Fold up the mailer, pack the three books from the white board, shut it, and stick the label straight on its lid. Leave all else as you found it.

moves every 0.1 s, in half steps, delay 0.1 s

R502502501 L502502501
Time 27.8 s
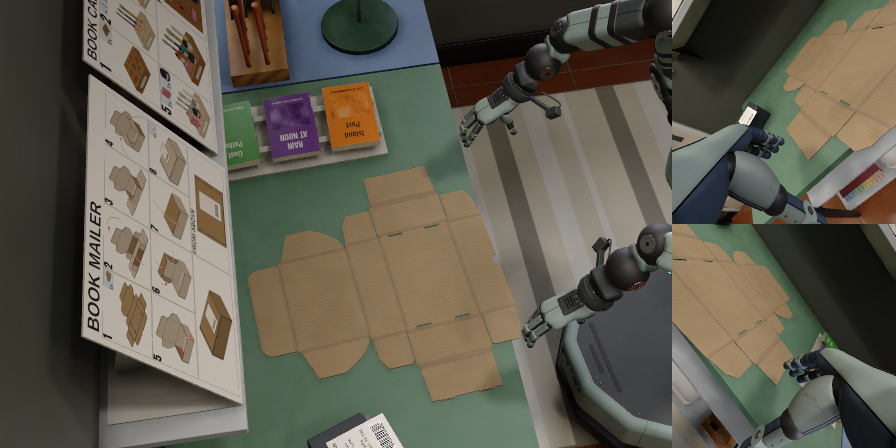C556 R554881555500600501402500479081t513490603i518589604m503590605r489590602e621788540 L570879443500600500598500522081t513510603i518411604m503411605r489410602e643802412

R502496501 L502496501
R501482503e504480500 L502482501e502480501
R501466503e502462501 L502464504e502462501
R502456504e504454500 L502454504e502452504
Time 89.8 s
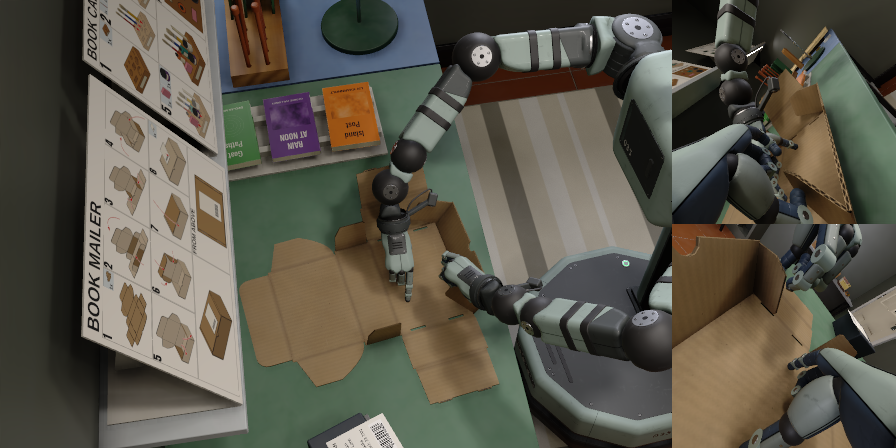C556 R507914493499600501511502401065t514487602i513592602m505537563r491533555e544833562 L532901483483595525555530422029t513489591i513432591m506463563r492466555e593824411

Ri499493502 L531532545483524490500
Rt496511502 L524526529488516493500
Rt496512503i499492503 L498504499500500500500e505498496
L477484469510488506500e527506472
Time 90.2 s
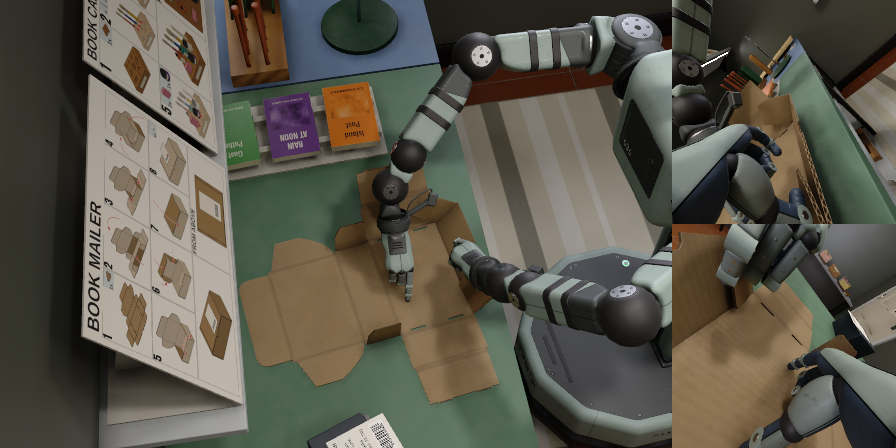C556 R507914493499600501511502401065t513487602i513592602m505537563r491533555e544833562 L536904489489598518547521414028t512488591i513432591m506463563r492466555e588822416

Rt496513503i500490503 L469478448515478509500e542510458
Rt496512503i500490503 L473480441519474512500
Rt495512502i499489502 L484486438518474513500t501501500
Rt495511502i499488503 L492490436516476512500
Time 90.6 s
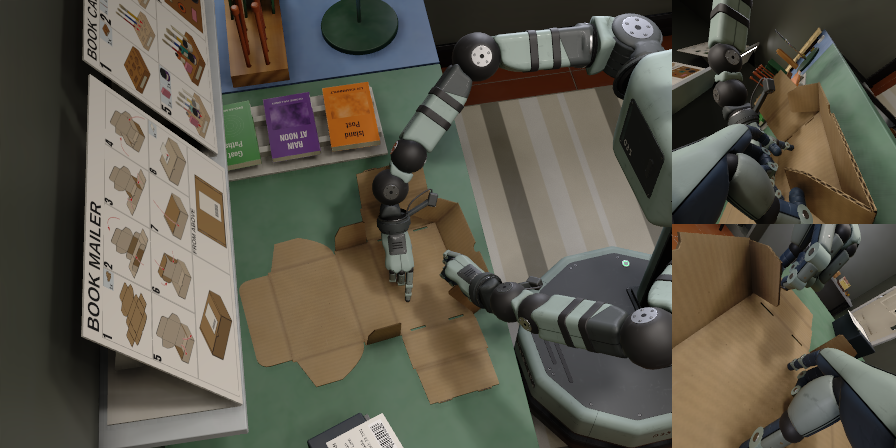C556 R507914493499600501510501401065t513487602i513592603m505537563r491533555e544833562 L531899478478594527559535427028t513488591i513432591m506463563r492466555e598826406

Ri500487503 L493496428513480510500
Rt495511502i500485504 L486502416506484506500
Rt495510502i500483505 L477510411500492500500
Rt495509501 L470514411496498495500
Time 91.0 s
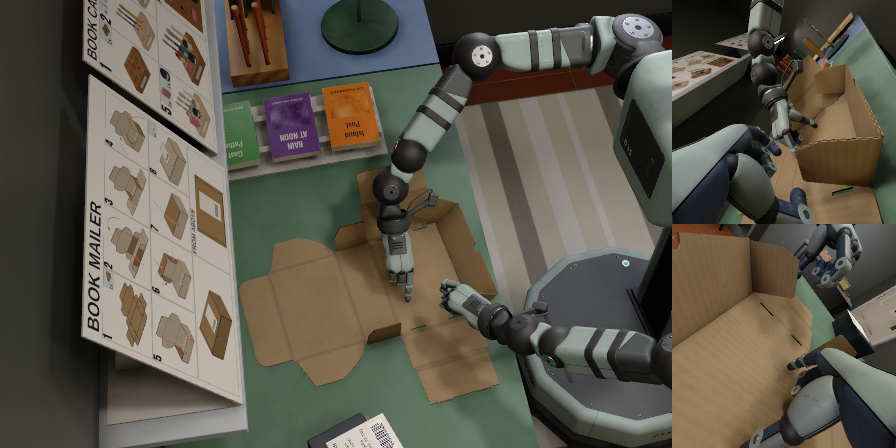C556 R507914493499600501510501401064t513487602i513592602m505537563r491533555e544833562 L528898461470591529565542436029t513489591i513432591m506463563r492466555e607829400

Rt494508501 L471518409493500493500
L480522410492500490500
Rt493508501 L495532412488500488500e507500497
L506538417485500486500e507498497
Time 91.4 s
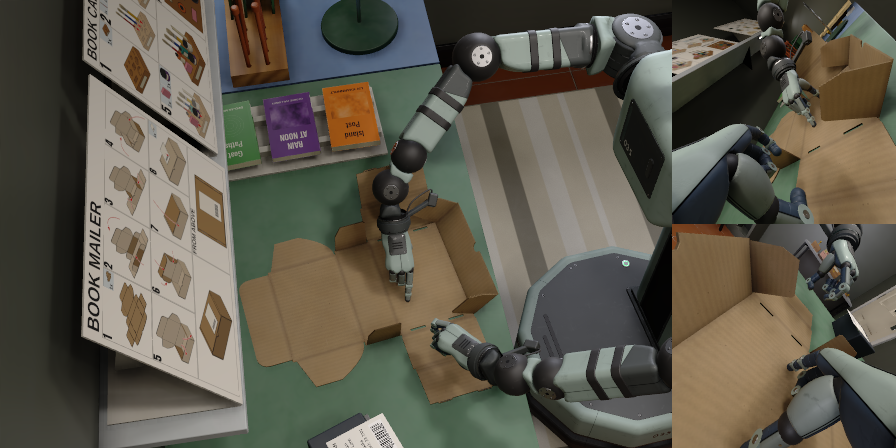C556 R507914493499600501510501401064t513487602i513591603m505537563r491533555e544833562 L524903441476594524567533434029t513489591i513432591m506463563r492466555e608829400

L512538430485500486500
L511530448488500488500
L504516474
L500506493
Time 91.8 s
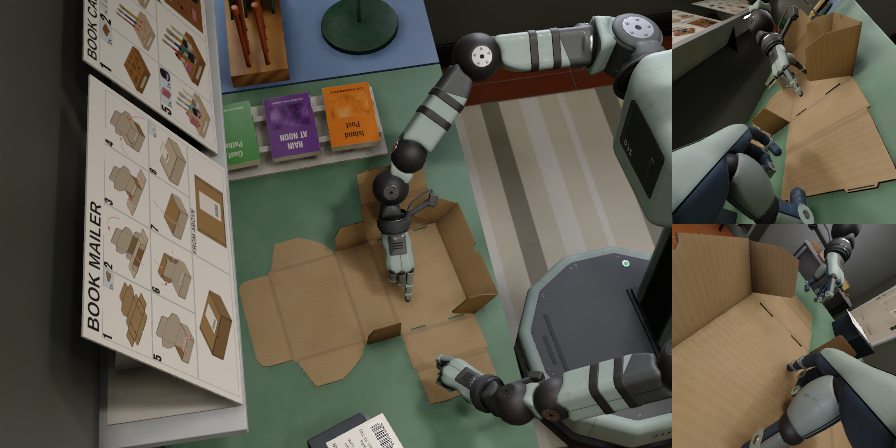C556 R507914493499600501510501401063t512488602i513590603m505537563r491533555e544833562 L527908429483597516569523432029t513489591i513432591m506463563r492466555e608829400

hold
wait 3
L494506501
Rt495507500 L492506502
hold
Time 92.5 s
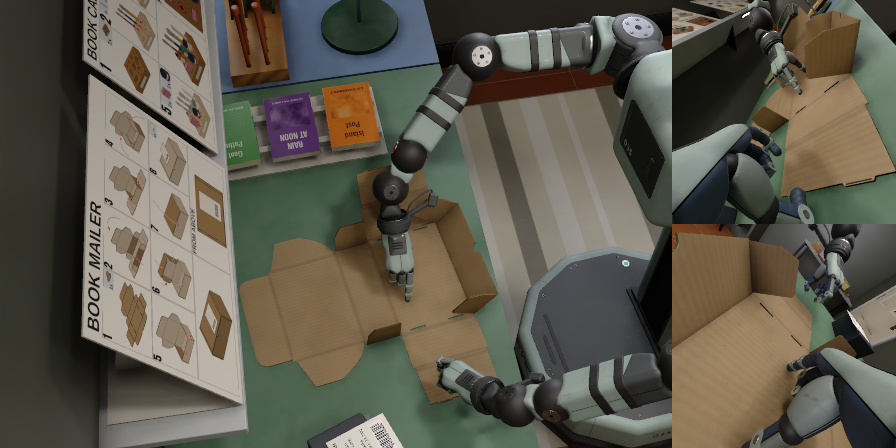C556 R507914493499600501510501401063t512488602i513590603m505537563r491533555e544833562 L527909429483597516569523432029t513489591i513432591m506463563r492466555e607829400

hold
Rt497506501
Rt503505501
Rt500506501 L497512501
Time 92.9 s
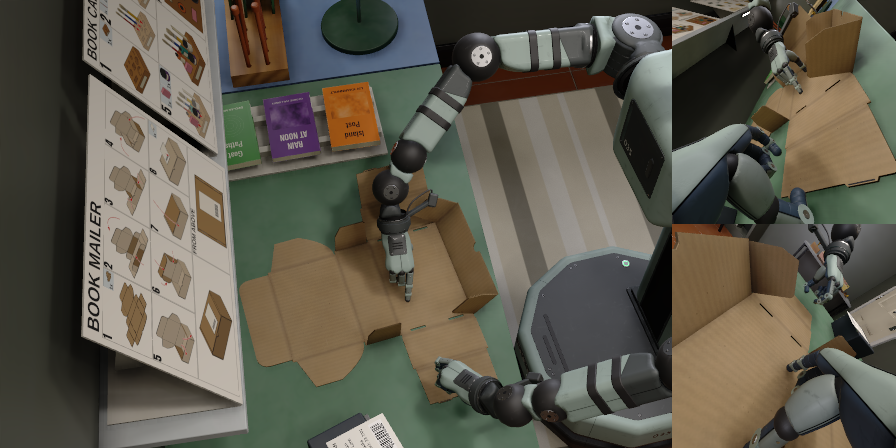C556 R507914493499600500511500401062t511488601i513589604m505537563r491533555e544833562 L526909429483597516569523432029t513489591i513432591m506463563r492466555e607829400

Ri500485503 L496530502499500497500
Rt500506502 L496540502498500496500
Rt502505501 L496536502
Rt498506501 L497526505
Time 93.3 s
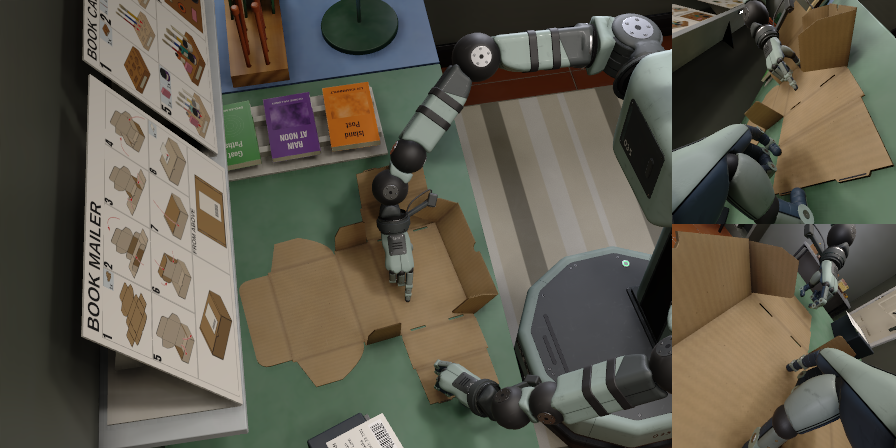C556 R507914493499600500511500401062t512488601i513589604m505537563r491533555e544833563 L526914430485598515570521431029t513489591i513432591m506463563r492466555e604832401

Rt499506501 L495514511
Rt498506502 L495512516
R501534506 L493512519
R501534503t499506502 L494510517503500502500
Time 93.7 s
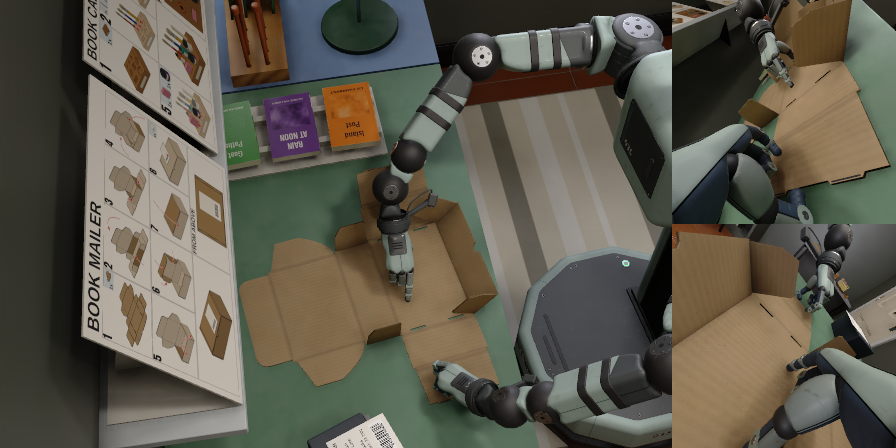C556 R507914493499600500511500401063t512488601i513589603m505537563r491533555e544833562 L525915432485598514570521431029t512489591i513432591m506463563r492466555e603832402

R502534501t500506502 L495508516513500510500
R502534501t498506501 L496506514521500520500
R500534500t499505501 L497504512525502525500t504497499
R501536498t501504501 L498504511526502526500t504496499
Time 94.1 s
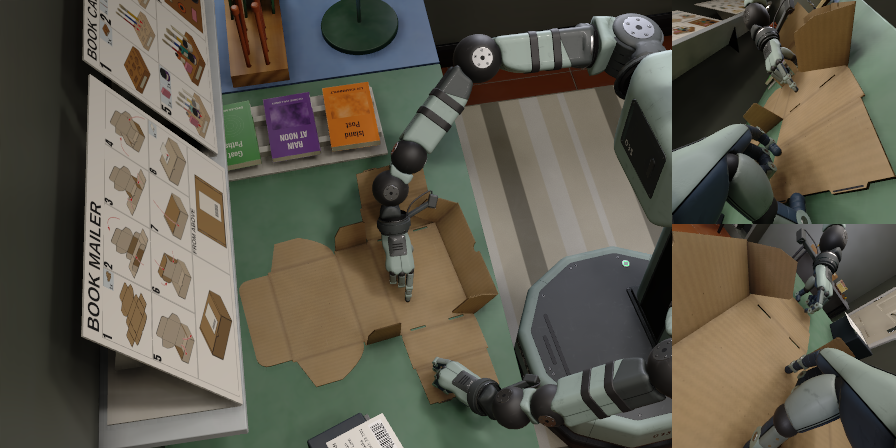C556 R507914492499600499511499401059t511490602i513585605m505537563r491533555e544834562 L525914432478595520568530433032t510492591i513432591m506463563r492466555e605835400

R501536498t499503501 L498504511528500527500t505495499
Rt500502501 L497506512524500522500t505495499
R501538506513502498500t500502500 L494510513516502512500t506494498
Rt503501500 L492512516
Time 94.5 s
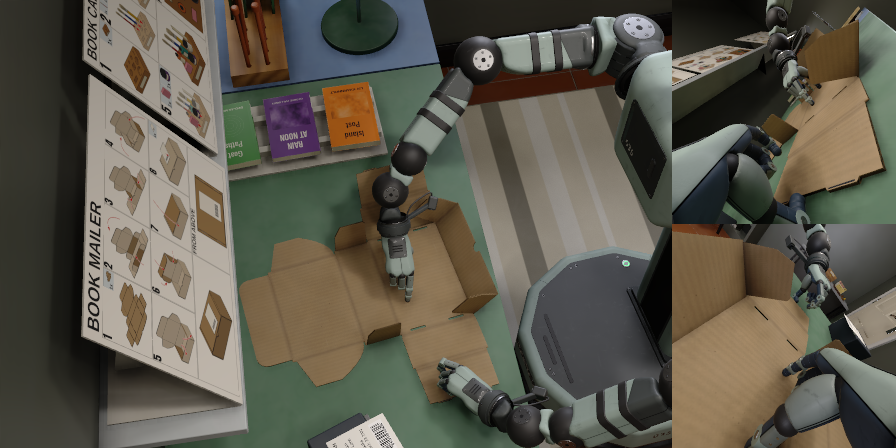C556 R507914490499600498511498401053t510492603i513580606m505537563r491533555e544834561 L526912432462585536561552440031t510492591i513432591m506463563r492466555e610843398

Rt500502500 Lt506494498
Rt502501501 Lt506494498
Rt500501501
Rt501501501
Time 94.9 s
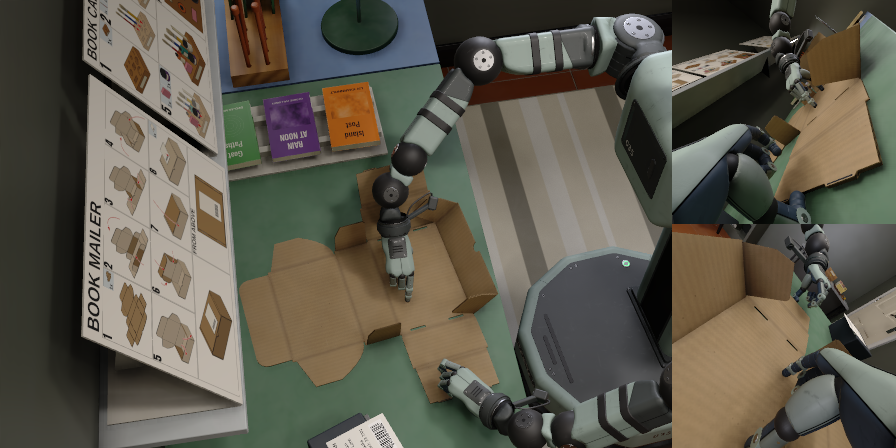C556 R507913490499600499511499401052t511493602i513579606m505537563r491533555e544834561 L526912432462585536560553440030t511490591i513432591m506463563r492466555e610843398

Rt499502500 L492514521t507494497
Ri499496501
Rt500501499
Rt501500500
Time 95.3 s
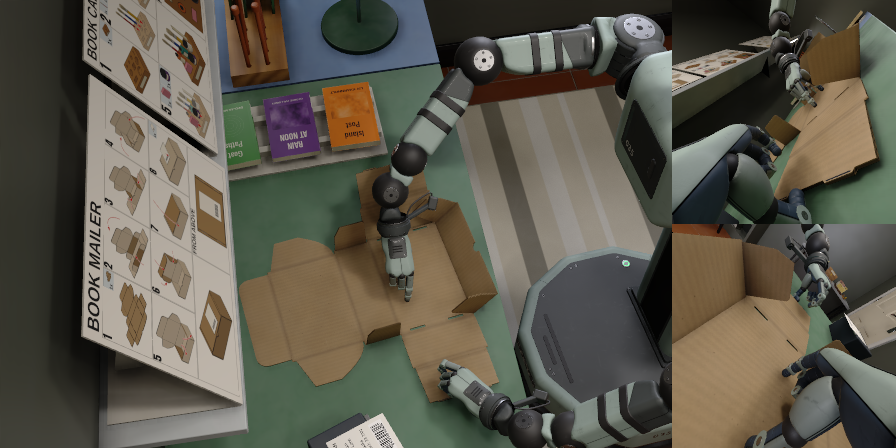C556 R507913490499600499511499401051t510494603i513579606m505537563r491533555e544834561 L526912432462585536560553440027t512488590i513432591m506463563r492466555e610843398

Rt502500500
Rt503497501i500498500 L493510519507500504500
Rt503496501i500499500 L495504516509500508500
Ri500500499 L496500514513502510500t507498499
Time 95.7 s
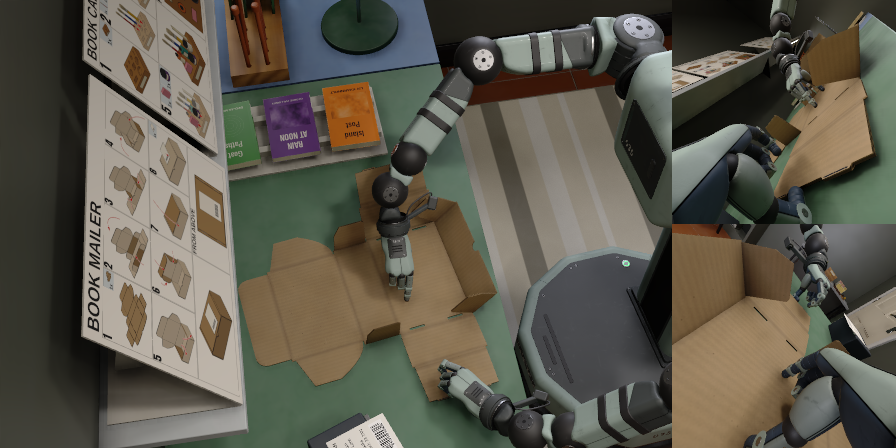C556 R507913490499600499511499401053t512492603i513578606m505537563r491533555e544834561 L526912431460584538559555441026t513487590i513432591m506463563r492466555e611844398

Rt502498499i500501499 L495496511514502511500
Rt501499499i499501500 L497494512513500510500t506499499
L497492512513500510500t505500499
Rt502500500 L499492513513502510500
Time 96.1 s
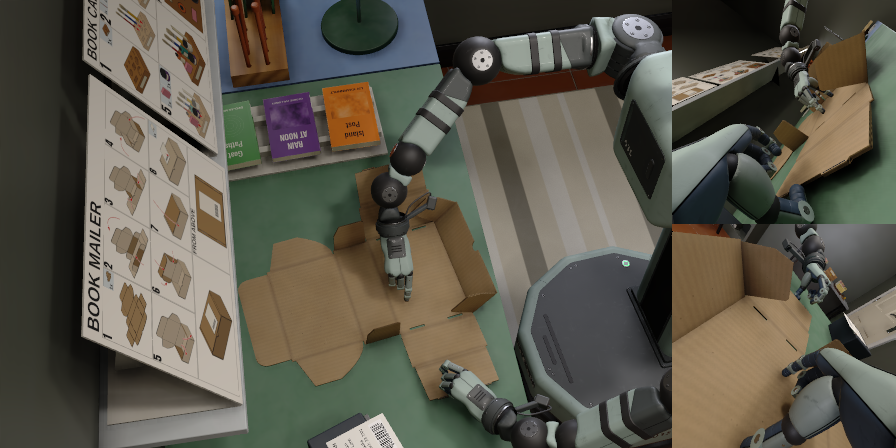C556 R507913490499600499511499401055t513491603i514579606m505537563r491533555e544834561 L526910431455578543555562445026t514487590i513432591m506463563r492466555e612847397

Rt502501500 L497494512513502510500
L497494512511500509500t504501500
Rt501501500 L498494511511500509500t504502500
Rt502502500 L498494511509500508500
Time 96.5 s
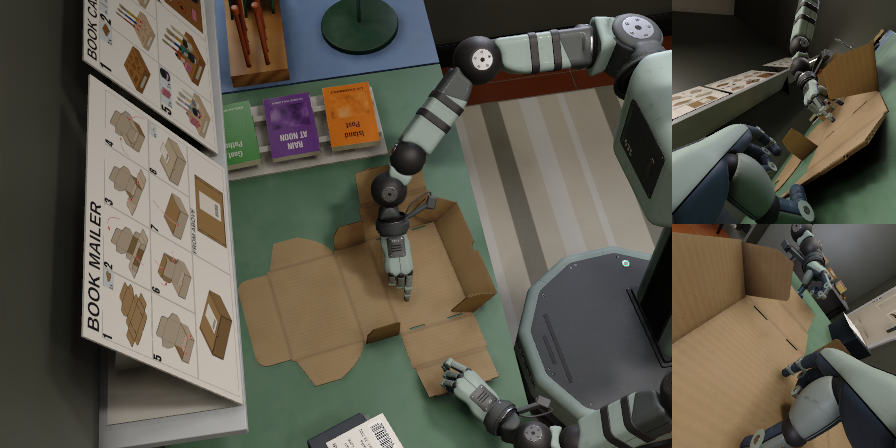C556 R507913491499600499511499401054t514491603i514580606m505537563r491533555e544834561 L526907432450572549550570449027t515487590i513432591m506463563r492466555e613850398

Rt501502500i498500499 L498494511509500505500t503502500
Rt502502500i498501499 L498494511509502505500
Rt503502501 L498494511509502505500
Ri498500500 L496494510507500504500
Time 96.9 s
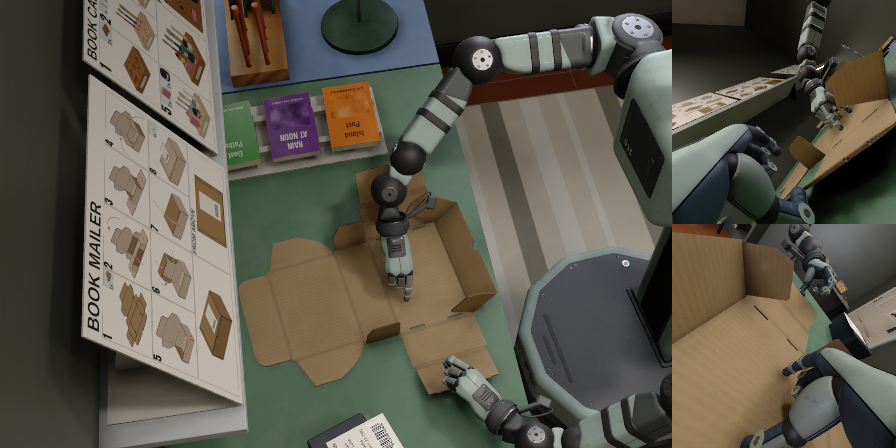C556 R507914491499600499511499401055t514492603i514581605m505537563r491533555e544834561 L526904432447566553546575453028t514489590i513432591m506463563r492466555e613853398

Rt502502500i498499500 L496494510505500503500t503501499
Rt501502500 L496498510
Ri498499500 L498502508t502501499
Rt503502501i498498501 Lt502501500
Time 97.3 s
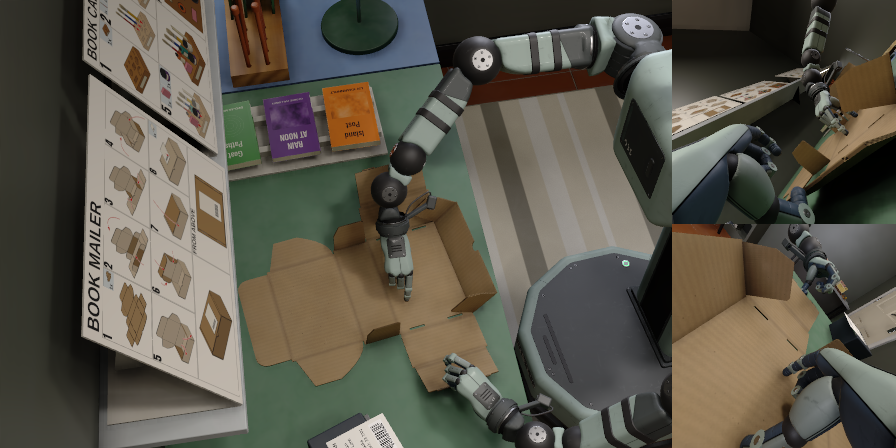C556 R507914491499600499511499401054t514492603i513580605m505537563r491533555e544834561 L526903433446565554545576454028t514489590i513432591m506463563r492466555e614853398

Rt502502500i498497501 Lt502501500
Rt501502500 Lt502501500
Ri498497500
Rt499502500 Lt502501499
Rt501501500
Rt500502500 Lt502500499
hold
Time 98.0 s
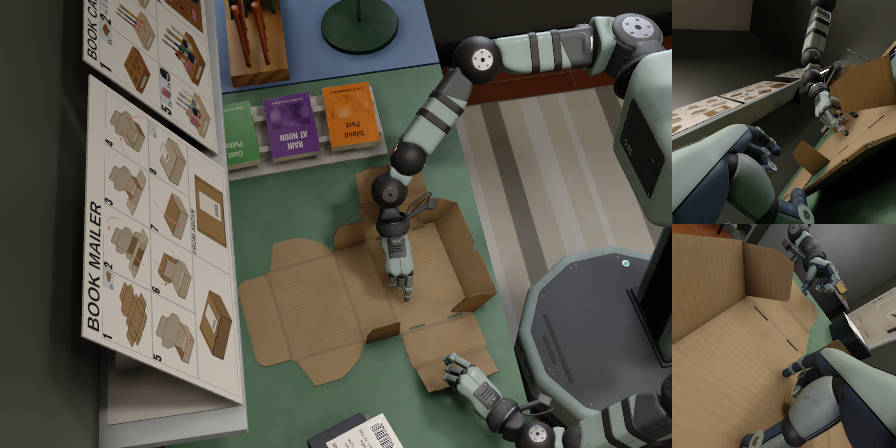C556 R507914490499600499511499401053t515492602i513579605m505537563r491533555e544834561 L526903433446564554545576454029t513489590i513432591m506463563r492466555e614853398

Ri499497501 Lt501500499
hold
Ri499496501 Lt501501500
Rt501501500
hold
Rt502501500i499497500
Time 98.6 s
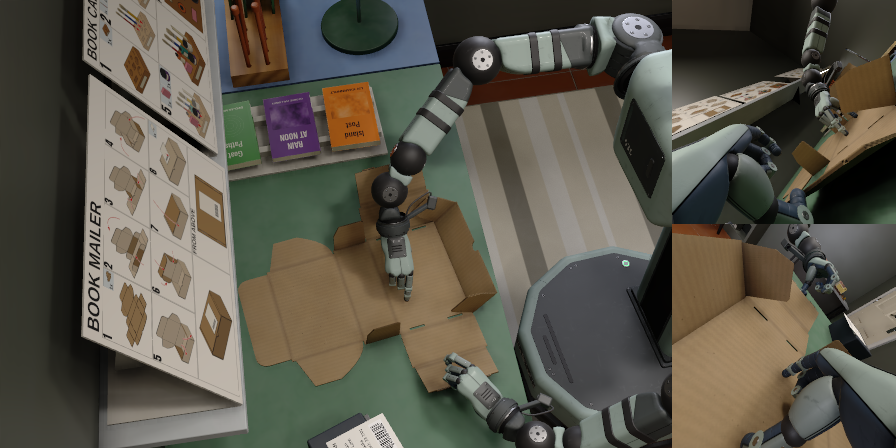C556 R507913490499600499511499401052t515493602i513579606m505537563r491533555e544834561 L526903433446565554545576454029t513489591i513432591m506463563r492466555e614853398

Rt502500500
Rt503500500
Ri499498501
hold
Rt501501501i499497501
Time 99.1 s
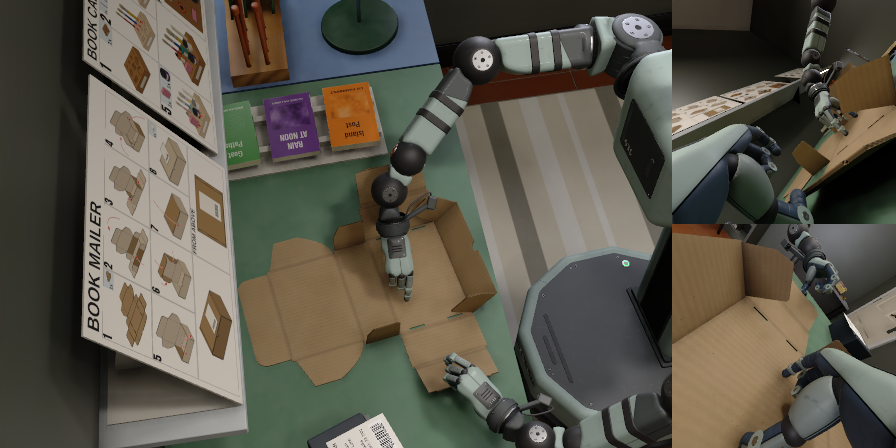C556 R507913490499600499511499401052t517493602i513579606m505537563r491533555e544834561 L526903433446565554545576454029t513490591i513432591m506463563r492466555e614853398

Rt502501501i499498500 Lt502499499
Rt500501501
Rt500501500i499499500
Rt501501500i499500500 Lt502500500
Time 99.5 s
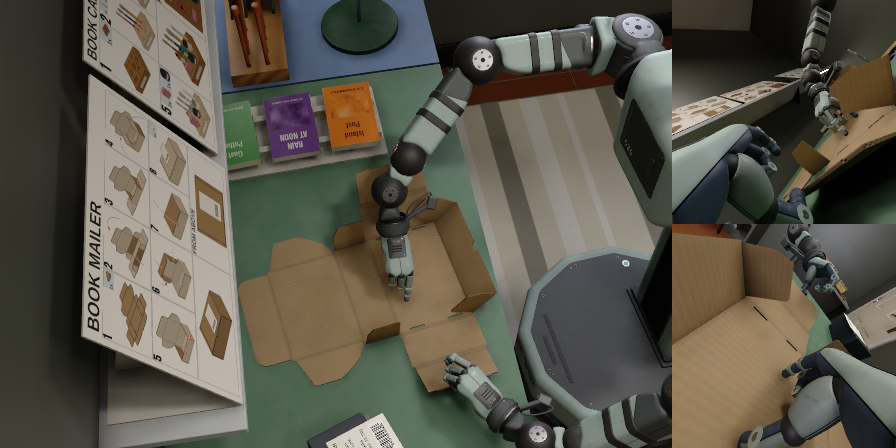C556 R507913490499600499511499401052t517493603i513579606m505537563r491533555e544834561 L526903433446565554545576454028t513488590i513432591m506463563r492466555e614853398

hold
Ri499500500
Ri499501500
Lt502501500
Ri499501499
Ri499502499
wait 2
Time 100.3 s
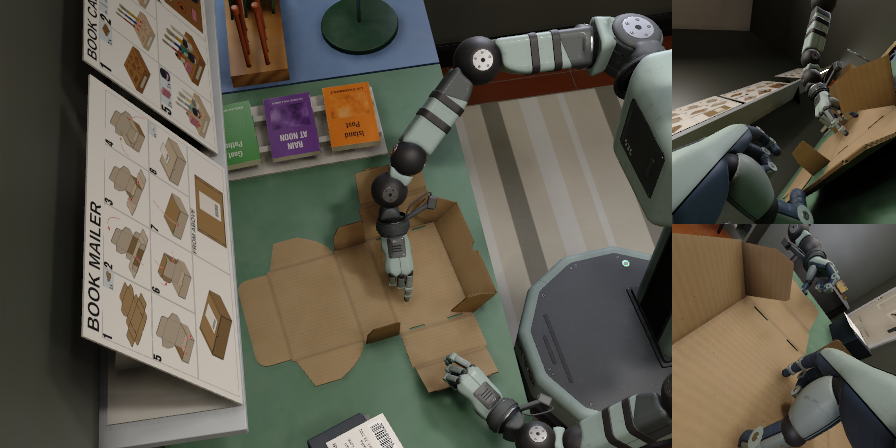C556 R507913490499600499511499401052t517494603i513579606m505537563r491533555e544834560 L526903433446565554545576454029t513489591i513432591m506463563r492466555e614853398

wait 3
Lt503500500
hold
Ri498501500
hold
Ri498500500
Lt502499499
hold
Lt502499500
Lt502500500
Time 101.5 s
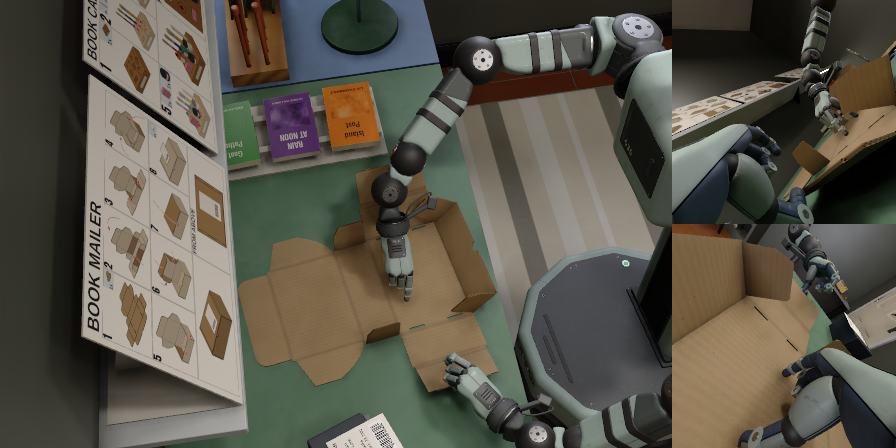C556 R507913490499600499511499401052t517494603i513579606m505537563r491533555e544834560 L526903433446565554545576454028t513488590i513432591m506463563r492466555e614853398

hold
Ri499501500
L493496512
L492484521500502500500
L488472530499504497500t502501500
L486466538497504493500e508460491
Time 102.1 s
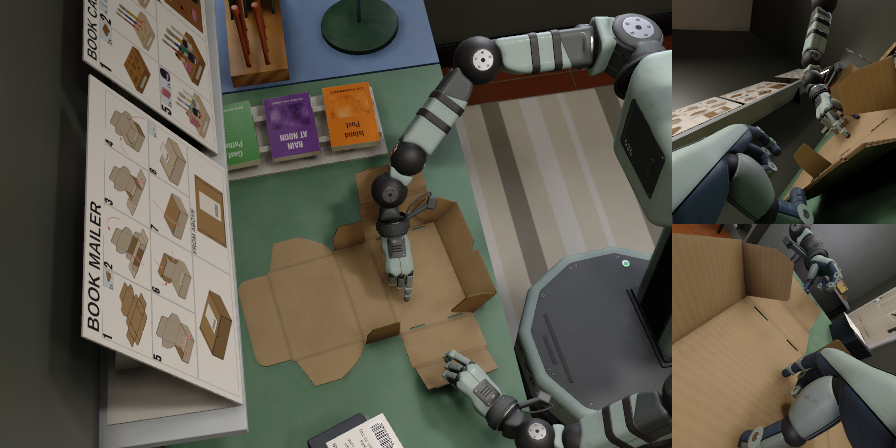C556 R507913490499600499511499401052t517494603i513579606m505537563r491533555e544834561 L525900435447565554545576453028t513488590i513432591m506463563r492466555e614850397

L483462543492502490500
L482458548487502487500t501500500
L480458551483504485500t499500500
Ri498501499 L480462556483504482500t498500500
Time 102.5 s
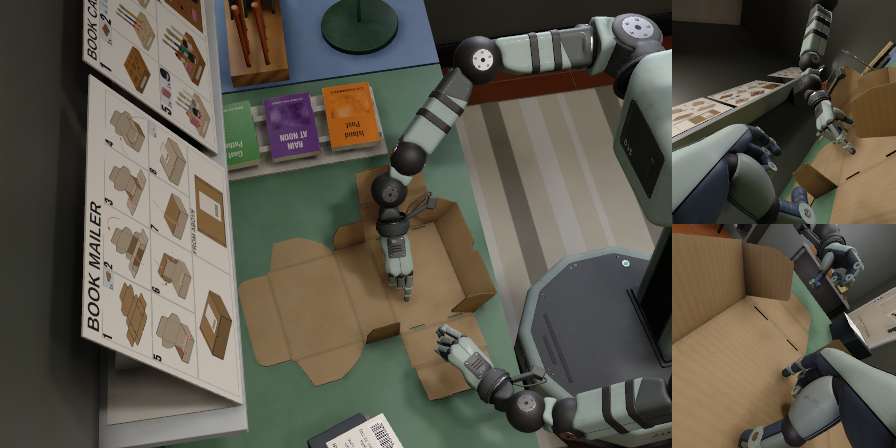C556 R507913490499600499511499401052t517494603i513580606m505537563r491533555e544834560 L523891445453572551549569447029t515489591i513432591m506463563r492466555e613839396

Ri498502499 L479464560483504482500
L479470565483504485500
L477478568487504490500
Ri499501500 L476486570493504493500
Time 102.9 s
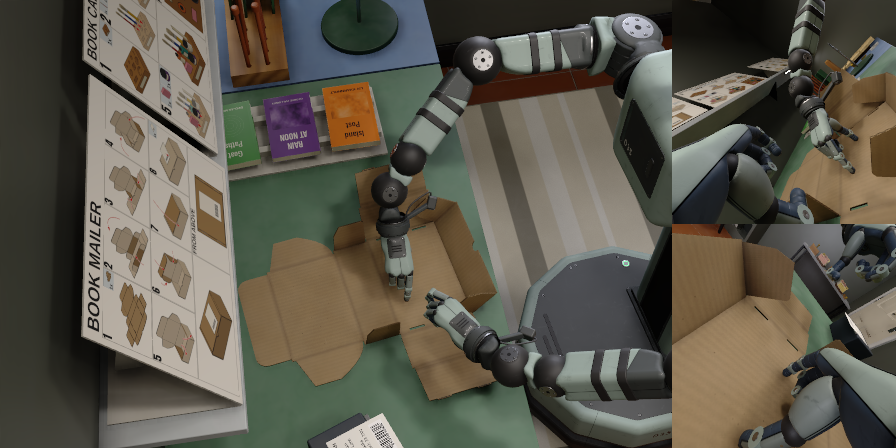C556 R507913490499600500511500401052t517494603i513580605m505537563r491533555e544834560 L519883458463583542554556438029t513489590i513432591m506463563r492466555e607829400

L479494569496504495500e462482524
Ri499500500 L480502563496504495500e465490523
L480508558
Ri499499500 L481510554497502498500
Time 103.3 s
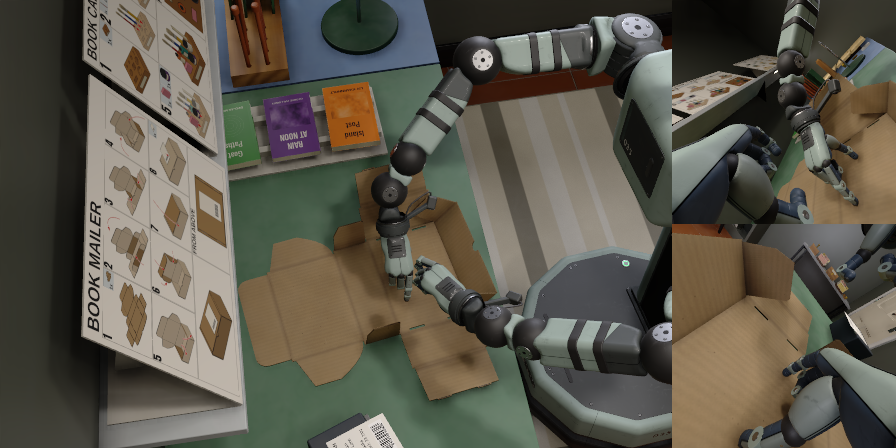C556 R507913490499600500511500401052t517494603i513580606m505537563r491533555e544834560 L516882470467585540555552434029t513489591i513432591m506463563r492466555e600827404

L487508537497502498500
L493506515
Ri499498501
hold
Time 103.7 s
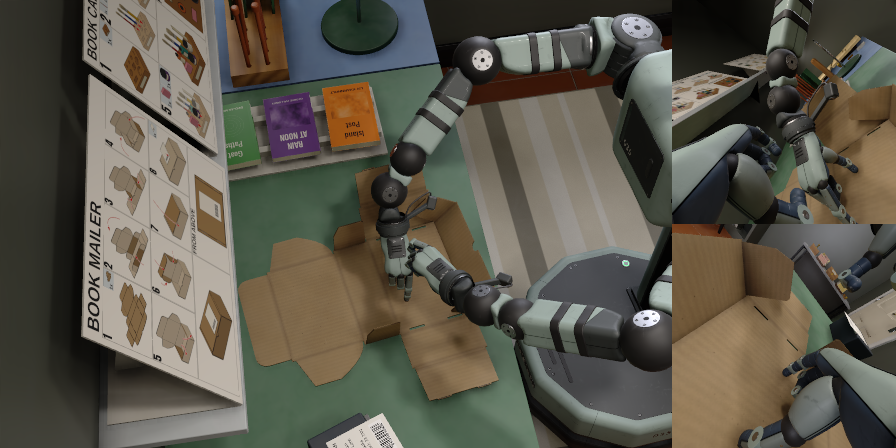C556 R507913490499600500511500401052t517494603i513580605m505537563r491533555e544834560 L514882478469587539555550433029t513489590i513432591m506463563r492466555e595826408

Ri499497501
hold
L498506496
hold
Ri498498500
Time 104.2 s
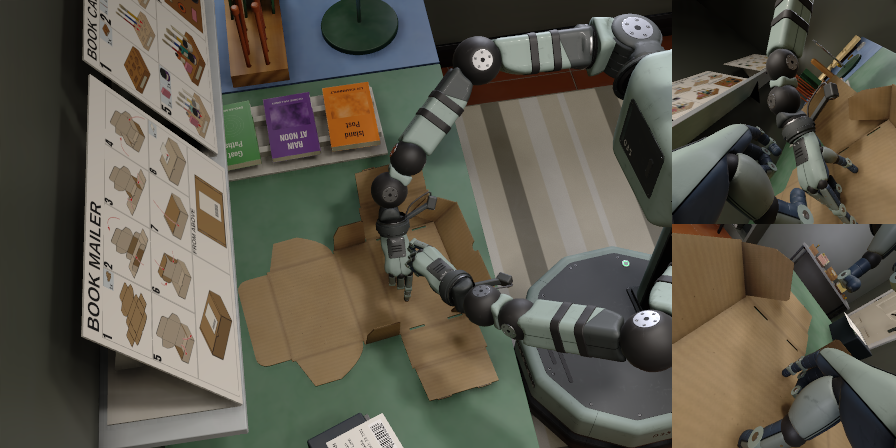C556 R507913490499600499511499401052t517494603i513579606m505537563r491533555e544834560 L514883478469587539554550433029t513489590i513432591m506463563r492466555e595826408

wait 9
Ri499498500
hold
hold
hold
hold
Ri499497501
hold
Ri499496501
hold
hold
hold
hold
Ri499497500
hold
hold
hold
Ri499497501
hold
Ri499496501
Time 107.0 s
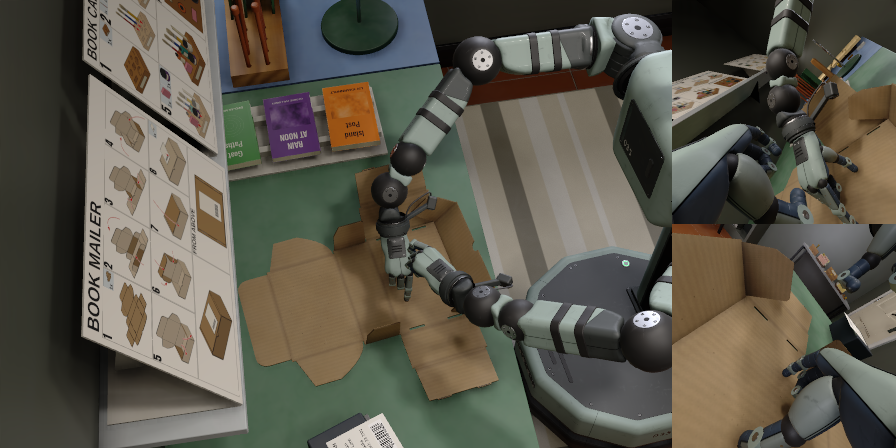C556 R507913490499600499511499401052t517493603i513579606m505537563r491533555e544834560 L514883478468587539554550433029t513489590i513432591m506463563r492466555e595826408

hold
hold
hold
Ri499497500
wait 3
Ri499497501
hold
Ri499496501
hold
hold
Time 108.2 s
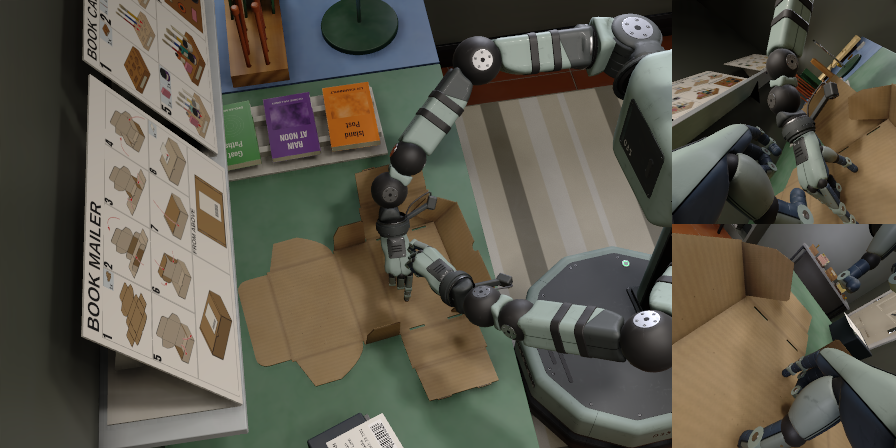C556 R507913490499600499511499401052t517493603i513579606m505537563r491533555e544834560 L514883478468587539554550433029t513489590i513432591m506463563r492466555e595826408

Ri499497500
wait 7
Ri499496501
hold
L499504497
L502512482499498497500
L508526460496498495500
L513536437493496493500
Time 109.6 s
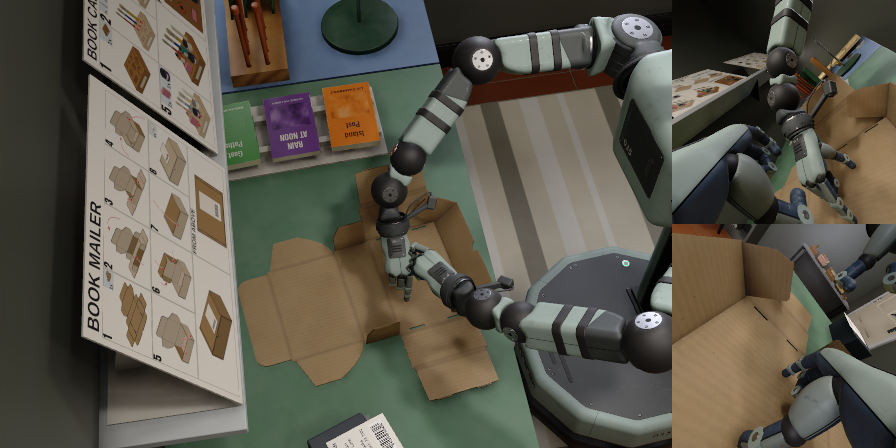C556 R507913490499600499511499401052t517493603i513579606m505537563r491533555e544834560 L515885474470588537556548432029t513489590i513432591m506463563r492466555e596826407

L517544423489494491500
Ri499497500 L518548417488494488500
L518550417488494488500
L516550416490494489500
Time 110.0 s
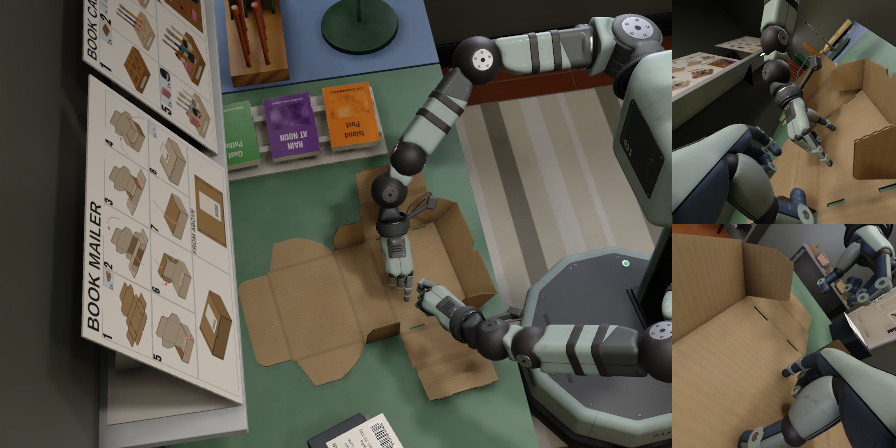C556 R507913490499600499511499401052t517493603i513579606m505537563r491533555e544834560 L518893459474592530561540432029t513489591i513432591m506463563r492466555e601827404

L519550415490494489500
L518550417488494488500
Ri499497501 L519550415487494490500e522506488
L517544426489496491500e518506490
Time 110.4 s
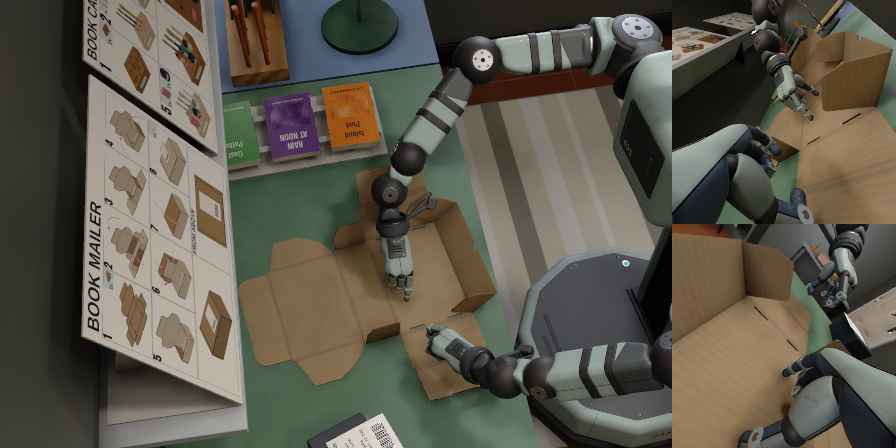C556 R507913490499600499511499401052t517493603i513579606m505537563r491533555e544834560 L523904439480596520567528432029t513489591i513432591m506463563r492466555e606829400

Ri499496501 L514538438491496492500e510502495
L505524461e507500497
Ri499497500 L501512484
hold
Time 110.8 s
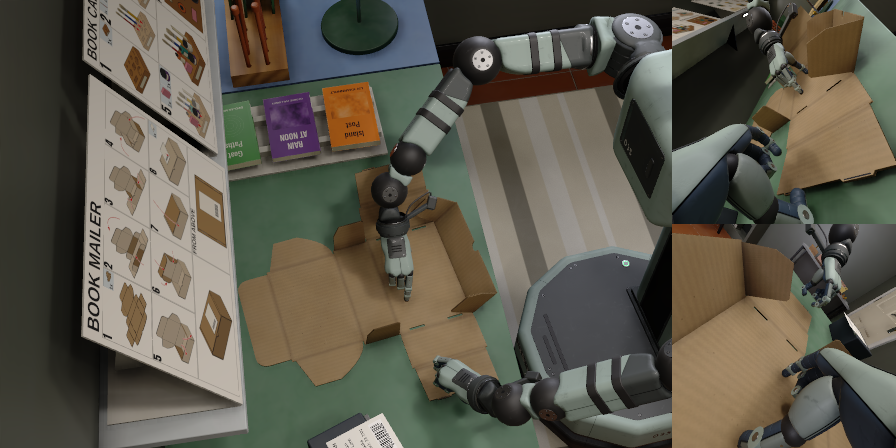C556 R507913490499600499511499401052t517493603i513579606m505537563r491533555e544834560 L526908430483597516569523432029t513489590i513432591m506463563r492466555e607830400

hold
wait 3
L496504502
hold
L497504501
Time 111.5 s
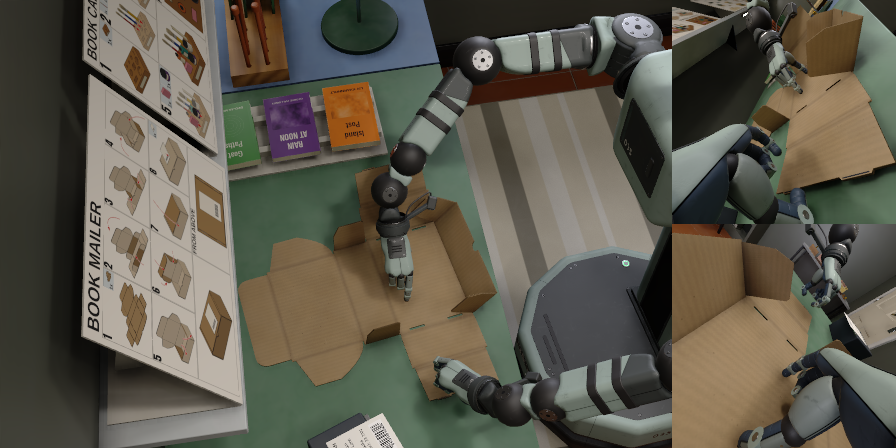C556 R507913490499600499511499401052t517493603i513579606m505537563r491533555e544834560 L526908430483597516569523432029t513489591i513432591m506463563r492466555e607830400

Ri499496501
hold
hold
hold
hold
hold
Ri499497500
hold
hold
hold
hold
hold
hold
Ri499496501
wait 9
Ri498497500
hold
hold
hold
Ri499497501
hold
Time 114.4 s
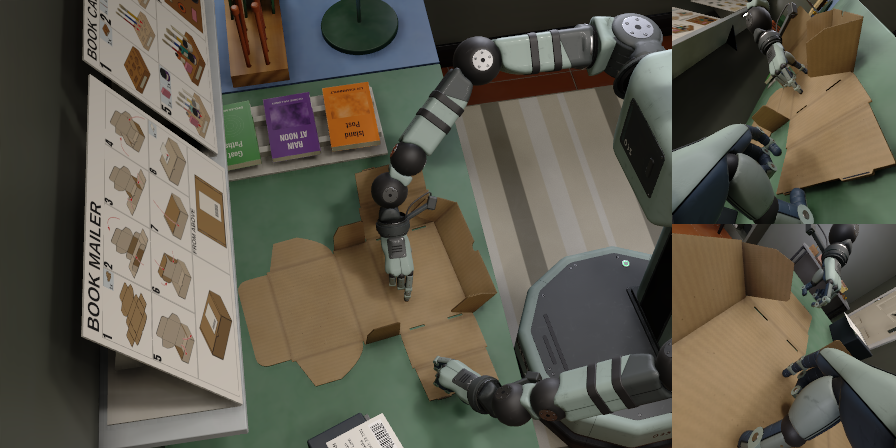C556 R507913490499600499511499401052t517493603i513579606m505537563r491533555e544834560 L526908430483597516569523432029t513489590i513432591m506463563r492466555e607830400

hold
hold
Ri499498500
hold
Ri499499500
hold
Ri499500500
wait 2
Ri499500500
hold
Ri499501499
hold
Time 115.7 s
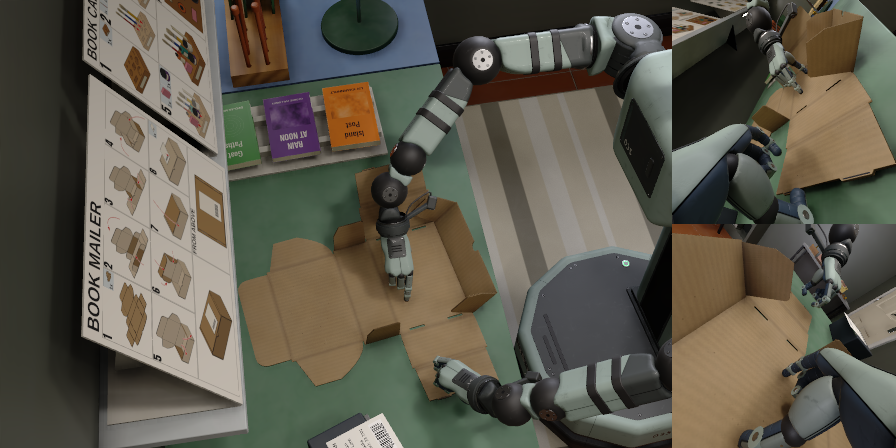C556 R507913490499600499511499401052t517494603i513580606m505537563r491533555e544834560 L526908430483597516569523432029t513489590i513432591m506463563r492466555e607830400

hold
Ri499501500 L497528501499500497500
Ri499500501 L498550503498500496500
Ri499499501 L496544510
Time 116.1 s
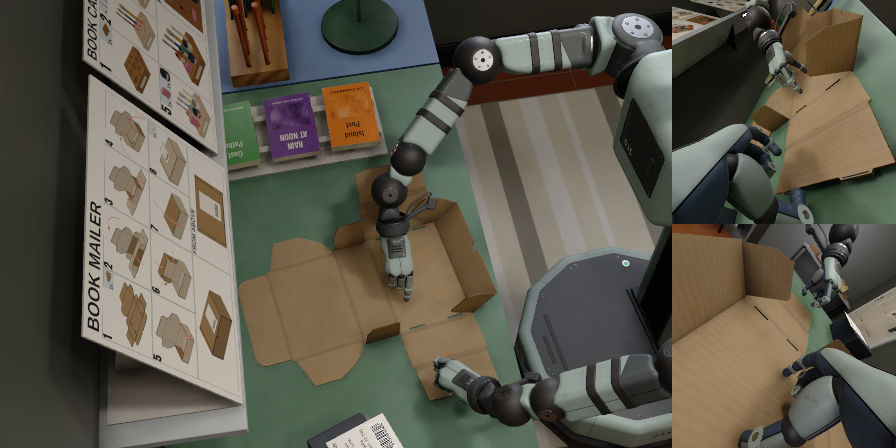C556 R507913490499600500511500401052t517494603i513580605m505537563r491533555e544834560 L526910430484597516570523432029t513489590i513432591m506463563r492466555e606831400

L494526513
Ri499499500 L492512516
L493510519
L492510521502500501500
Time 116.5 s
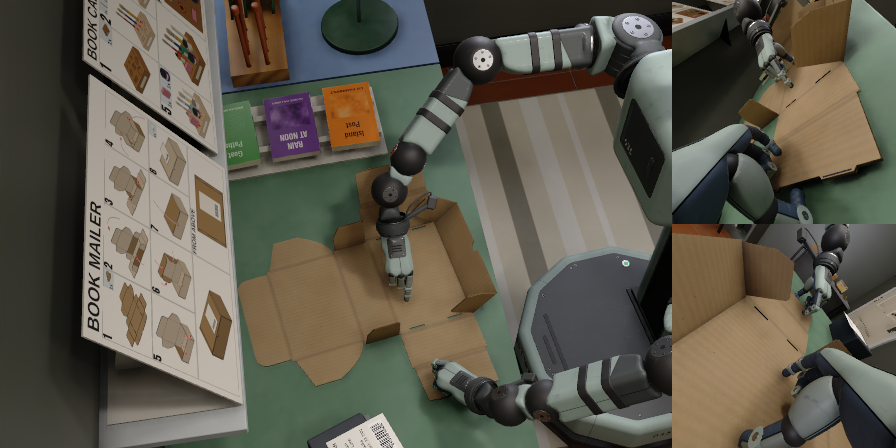C556 R507913490499600499511499401052t517494603i513580606m505537563r491533555e544834560 L525915433485598515570521431029t512489590i513432591m506463563r492466555e603833402

L493508519505500503500
L496504514511500509500
L498498511517500515500t502500500
L500496504520500517500
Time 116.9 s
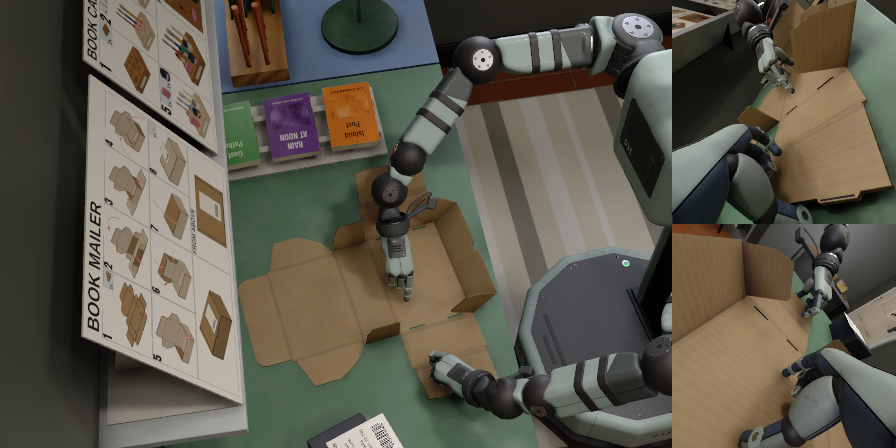C556 R507913490499600499511499401052t517494603i513580606m505537563r491533555e544834560 L524915436482597518569525432029t512489590i513432591m506463563r492466555e603834401

L501494503519500519500
L500492500518500520500
L500490500521500520500
L500492500521500520500
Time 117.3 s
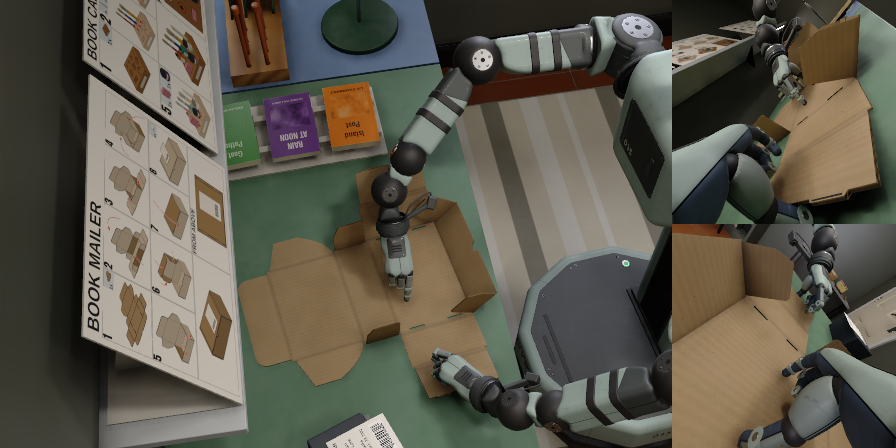C556 R507913490499600499511499401052t517494603i513579606m505537563r491533555e544834560 L524912437467589532563546437029t513489591i513432591m506463563r492466555e609841398

L500492500519500519500
L500492500519500519500
Ri498500500 L501492498519500519500
L499494497517500518500
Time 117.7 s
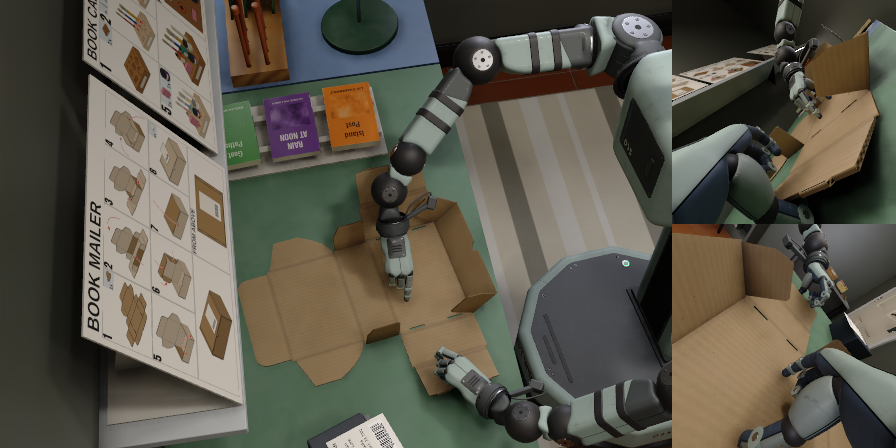C556 R507913490499600499511499401052t517494603i513580606m505537563r491533555e544834560 L524910438457579543556561444029t514489591i513432591m506463563r492466555e611847398

L498494499514500516500
L500492500512500512500
L498492499508500510500
L498492499507500507500
